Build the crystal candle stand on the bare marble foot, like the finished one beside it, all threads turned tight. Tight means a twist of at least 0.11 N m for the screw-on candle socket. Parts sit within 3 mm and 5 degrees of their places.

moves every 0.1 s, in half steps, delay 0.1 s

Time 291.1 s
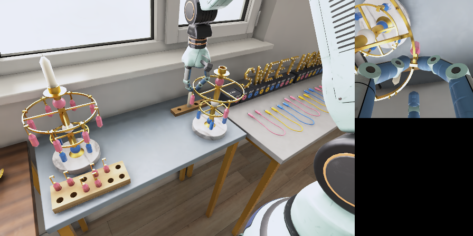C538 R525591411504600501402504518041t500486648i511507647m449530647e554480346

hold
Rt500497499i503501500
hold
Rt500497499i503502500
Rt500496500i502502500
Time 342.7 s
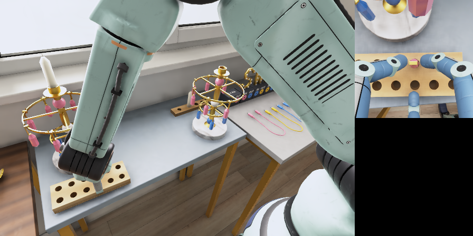C538 R451624342472581552595529506046t500483646i515509647m449530647e509497313

Rt500503500i497498500
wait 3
Rt500502500i498498499
Rt500503500
Rt500504500i497497499
hold
Ri497496499
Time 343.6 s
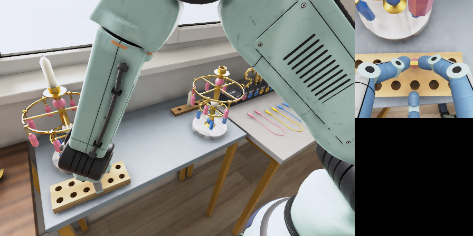C538 R451624342472581552595529506041t500487647i512507647m449530647e509497313

Rt500501499i497496498
R500500500t500500499
R501492503t500499498
R502482504
R504462501500502500500
R511442495498506499500
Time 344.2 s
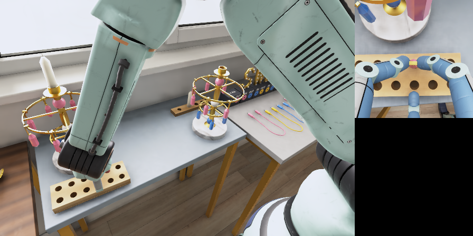C538 R451621343472581552595529506042t500485646i511506646m449530647e512494313

R530422484496512499500
R547412477494520498500
R562410477493530495500
R572414487493538495500
R583428506492548497500
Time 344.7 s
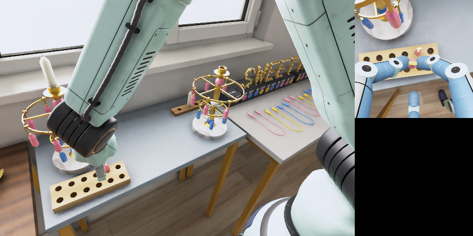C538 R463599339483584552595528487042t500485646i511506646m449530647e530477309

R594446526495558497500
R597462542497566498500
R597472552499570497500
R600476559501572498500
R600478559501572498500
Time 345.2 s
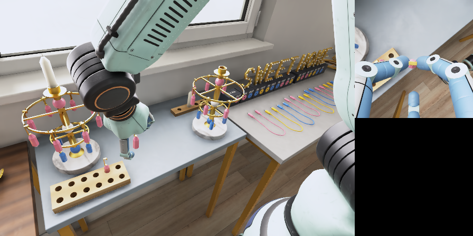C538 R489587348513586550573526437042t500485646i511506646m449530647e543471313

R602478560499572497500
R600478559499570497500
R600476559501570498500
R601476562502572497500
R601478562502572497500
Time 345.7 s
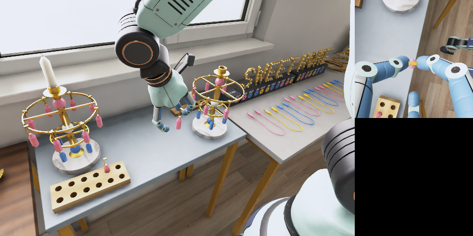C538 R517581363541586531519525405042t500485646i511506646m449530647e551469319

R603478561499570497500
R605478563499570497500
R603478561501570498500
R605478563501572498500
R603478561499570497500
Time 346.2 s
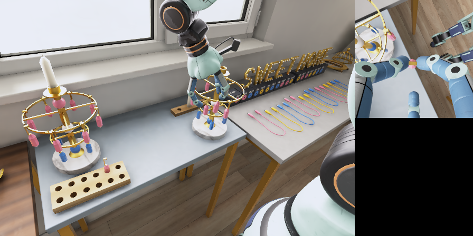C538 R545574378551586499457524413042t500485646i511506646m449530647e558469328

R606478561499568497500
R606478561501568498500
R607480564502572497500
R600490566501572496500
R584510579498574496500
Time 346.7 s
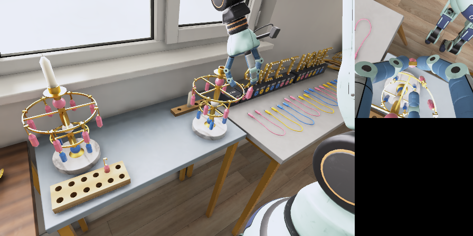C538 R572569394540585467412525459042t500485646i511506646m449530647e566475344

R560530590496570495500
R527554591496560495500
R497568583496548495500
R481566567496534495500
R475558551495522497500
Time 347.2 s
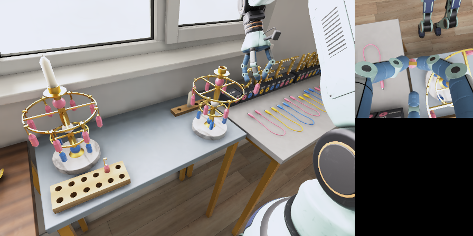C538 R581580417518582446405528511042t500485646i511506646m449530647e572500372

R479540534498514499500
R486522520500508500500
R493510507
R496504502
hold
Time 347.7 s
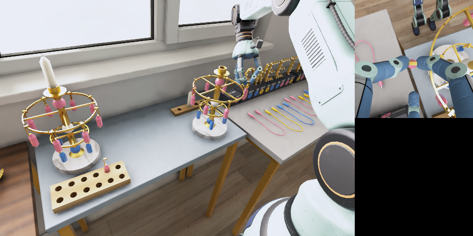C538 R577588423514581443406529519042t500485646i511506646m449530647e572509377

hold
hold
R493500500
R484500499502502501500
R476500496501502503500
R473502493501502503500
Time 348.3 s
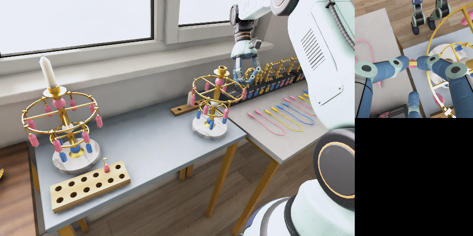C538 R574588423513581443406529520042t500485646i511506646m449530647e571508377

R481508496
R491514499
R496518499
R498516499
R500510500
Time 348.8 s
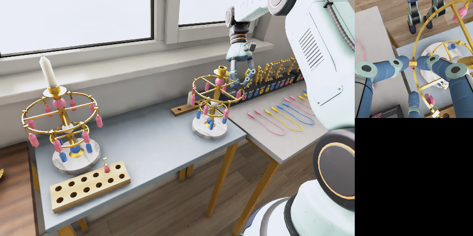C538 R571591422512582443406528521042t500485646i511506646m449530647e570509377

hold
hold
hold
R498500499500496500500
R498500499500490500500
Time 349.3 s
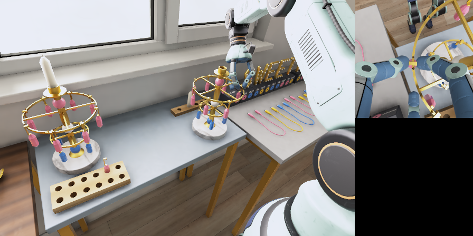C538 R571592422512582443406528520042t500485646i511506646m449530647e569509377

hold
hold
hold
Rt500497500i503501500
Rt500496500
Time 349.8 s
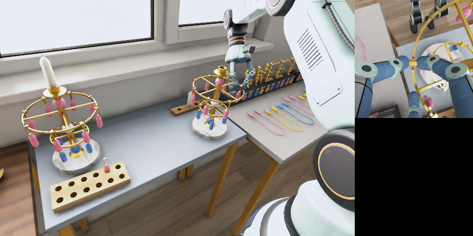C538 R571592422514582444405528516042t500485646i511506646m449530647e569509377

hold
Ri502502500
Ri503502500
Ri503502500
Ri502502500
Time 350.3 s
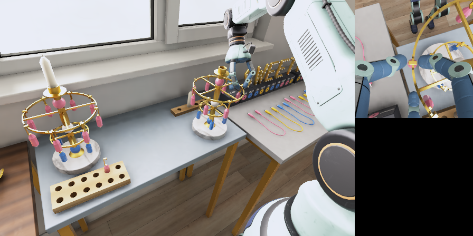C538 R571592422514582444405528516048t500481646i515508646m449530647e569509377

hold
hold
hold
hold
hold
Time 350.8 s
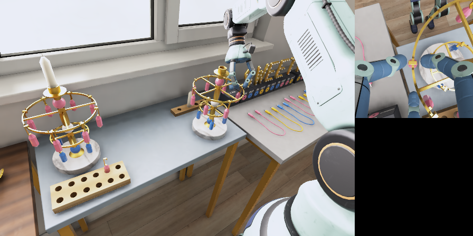C538 R571592422514582444405528516049t500481646i516509646m449530647e569509377

hold
hold
hold
R500488500
R501474503
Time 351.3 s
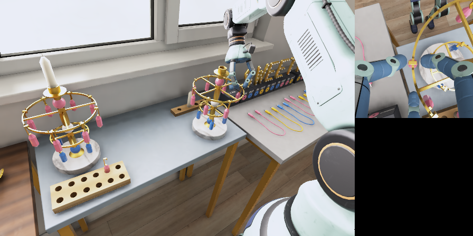C538 R570591422514582444405528516049t500481646i516509646m449530647e569508377

R503456514503502502500
R504438529507504505500
R499418543507502507500
R491410545510496507500
R457424509511476505500
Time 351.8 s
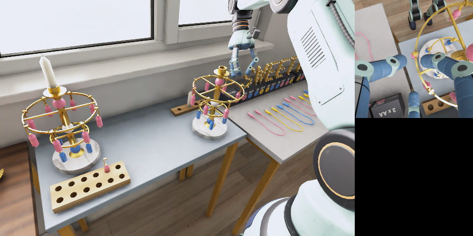C538 R570575429510585448404523519049t500481646i516510646m449530647e571508377

R421448467509452501500
R402470438508436496500
R403488426506434495500
R404494421505434496500
R404494421507434497500
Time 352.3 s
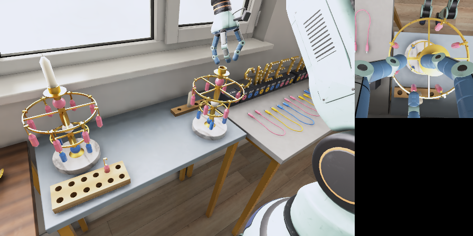C538 R550565418533588465407524473049t500481646i516510646m449530647e555489357

R402494420508434498500
R403494419507434500500
R405496420506436499500
R406496421507436500500
R405494420506434502500
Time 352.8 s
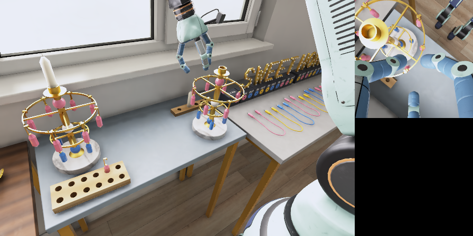C538 R524564397547588497440529425049t500481646i516510646m449530647e547477335

R406494418505434503500
R409496420507436505500
R410500423505434506500
R410512423502430504500
R411526424502426501500
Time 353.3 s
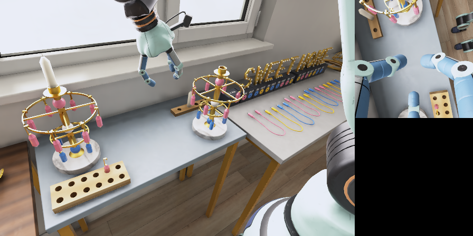C538 R499564376535589530495533406049t500481646i516510646m449530647e546471321

R416546432500424500500
R423564439498422499500
R433582449498422496500
R442596458500424493500
R447604464501426491500
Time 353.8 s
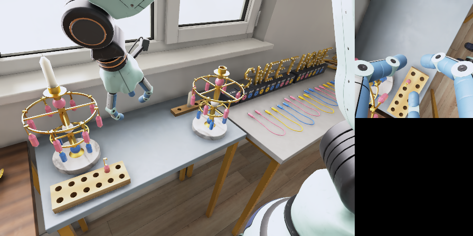C538 R477580359509588546560532427049t500481646i516510646m449530647e538474316

R451606466501426491500
R454604468503428492500
R457600471505432493500
R461588476505440496500
R469572481505452496500
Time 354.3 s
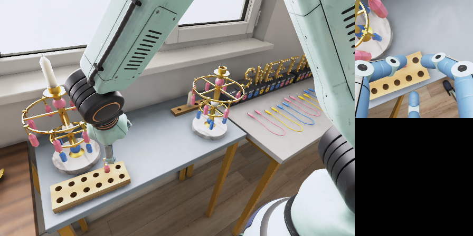C538 R463607350485587548595527482049t500481646i516510646m449530647e523484316

R479550488504466498500
R487532494502480501500
R494516498500490500500
R499506502500496500500
hold
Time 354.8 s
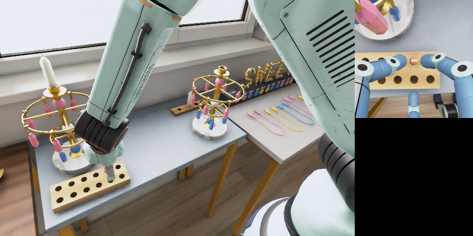C538 R459617347475586545597525505049t500481646i516510646m449530647e518489317

hold
R500500500
hold
R500502500
R500512500
R499524502500498500500
R501530503
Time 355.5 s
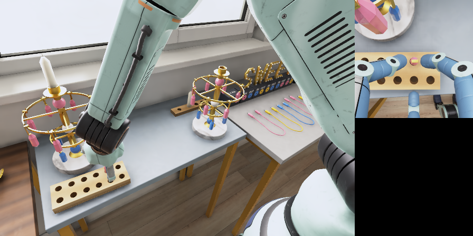C538 R459619347475586545596526505049t500481646i516510646m449530647e516490318

R501526503
R500516500
hold
hold
hold
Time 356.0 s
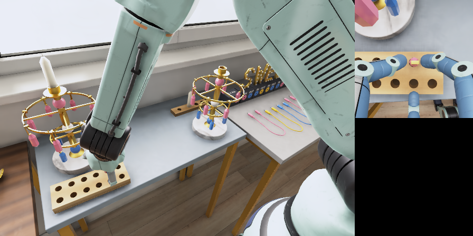C538 R459623348474586545596526506049t500481646i516510646m449530647e514493318

Rt500503501i497498500
hold
Rt500503501
Rt500504500i497499500
Ri498499500
hold
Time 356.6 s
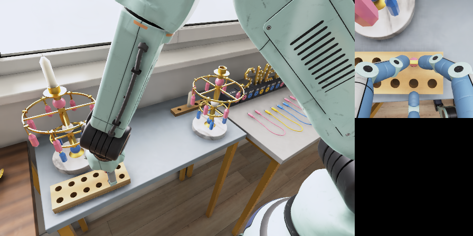C538 R459623348474586545596526506043t500486647i513508646m449530647e514493318

Ri499499500
Rt500501499i498498500
Rt500502499
Ri498497500
Rt500502499
Ri498497499
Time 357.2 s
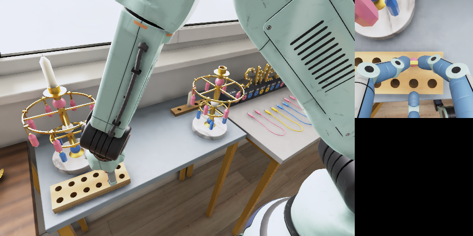C538 R459623348474586545596526506042t500486647i512507647m449530647e514493318

Ri498497498
R500490500
R502478501500502500500
R512466504500510500500
R528460505498522499500
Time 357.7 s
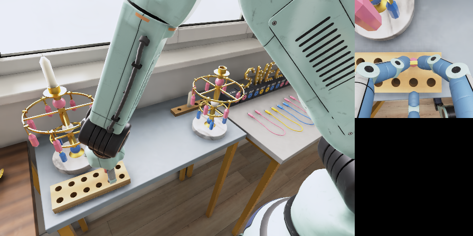C538 R460619348476586545597526503042t500486646i512507647m449530647e517490318

R555466509498544499500
R580480514498566499500
R595488517496576499500
R598490519496580499500
R598488519497580498500
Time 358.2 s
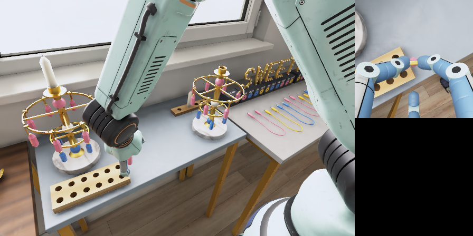C538 R481613352503587549582525449042t500486646i512507647m449530647e523484318

R600486520497582498500
R598484519497582501500
R597480518497580501500
R597478518497580501500
R597476518497582501500
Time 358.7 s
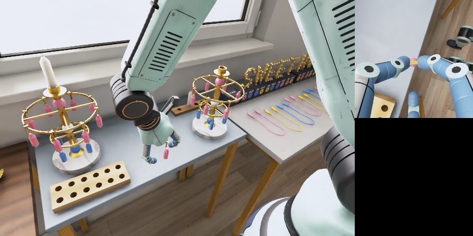C538 R509608356534589531525523406042t500486646i512507647m449530647e532479324

R598472516500582500500
R596470515500580500500
R595468514500580500500
R595466514500580500500
R595466514500578500500
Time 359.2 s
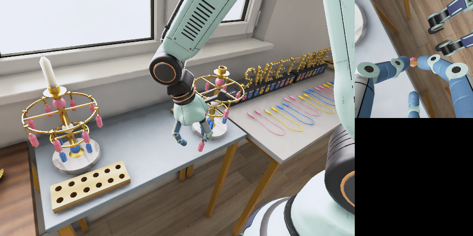C538 R535600359544590499453523415042t500486646i512507647m449530647e548473329

R597466514500578500500
R596468513500578500500
R595468514500580500500
R590468521500580500500
R584472529499578497500
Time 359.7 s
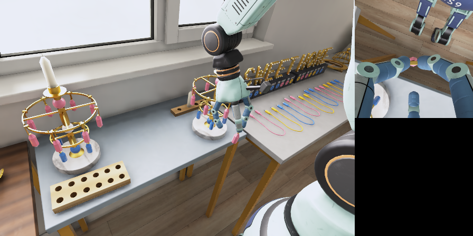C538 R560591362530590470407521470042t500486646i512507647m449530647e564469329

R573478538498578496500
R561482552497578498500
R548488567497578498500
R536494578497576498500
R523500591494576498500
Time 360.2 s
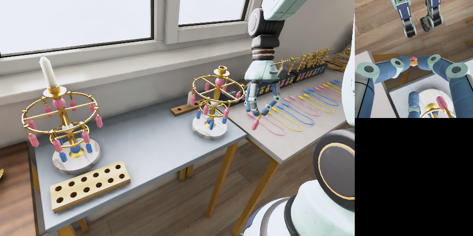C538 R574586377502589454412523541042t500486646i512507647m449530647e572473341

R512504598493574500500
R505506591493564503500
R502506574495552504500
R499504550499536502500
R500502529500520500500
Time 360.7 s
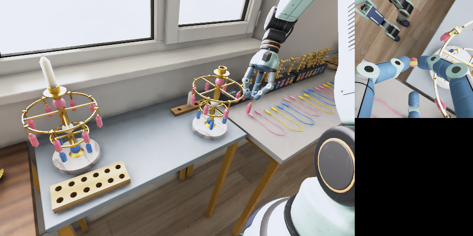C538 R575587399475586455445526579042t500486646i512507647m449530647e580484357

R498502513500510500500
hold
R499500502
hold
R500500500
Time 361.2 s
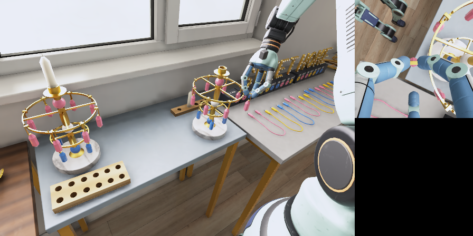C538 R575587401473586456449526582042t500486646i512507647m449530647e580485358

hold
R500500500
R493500503501500503500
R487500508
R480500511499502504500
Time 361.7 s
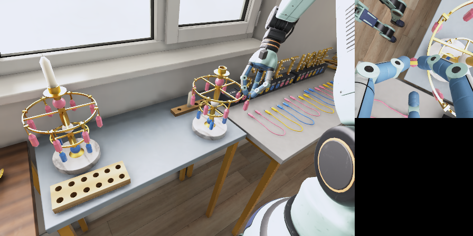C538 R573587402472586456448525582042t500486646i512507647m449530647e580485359

R477500513
R484508509
R492516504499502502500
R499518502
R502514501
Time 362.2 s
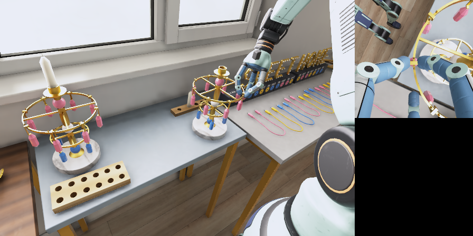C538 R570590404470585456449525582042t500486646i512507647m449530647e580487361

R500508500
hold
hold
hold
Rt500497499i503501500
